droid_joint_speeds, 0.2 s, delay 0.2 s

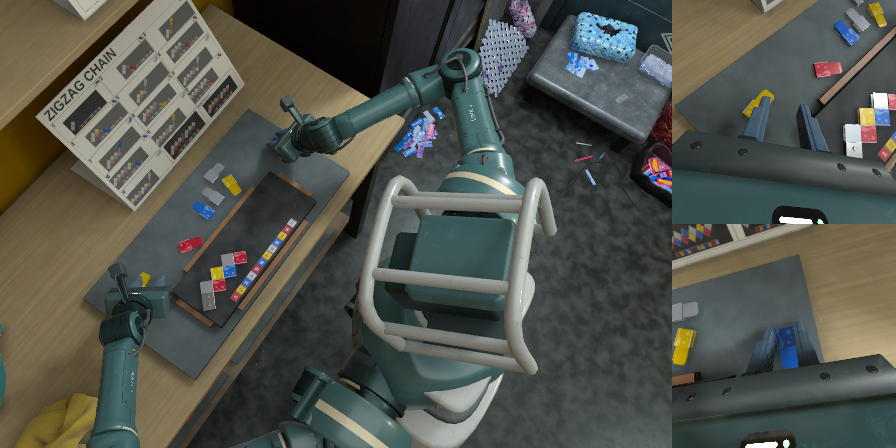R joints 74 57 -97 112 -146 58 75, 532 -248 34, 64 -1 -76, -1 -100 1, 25. L joints 103 53 -127 101 -73 24 -19, 533 187 69, 39 -51 -77, -80 -60 0, 35. Torso joints 355. Base. Camera 92 279 1229, 16 -34 -93, -83 -56 6

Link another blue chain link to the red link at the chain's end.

[-0.02, 0.01, 0.04, 0.01, 0.01, 0.01, -0.02, 0.79, -0.73, -0.18, 0.99, -1.03, 0.75, 1.14, -1.77, 0.68, -0.005, 0.000, 0.000, 0.00]
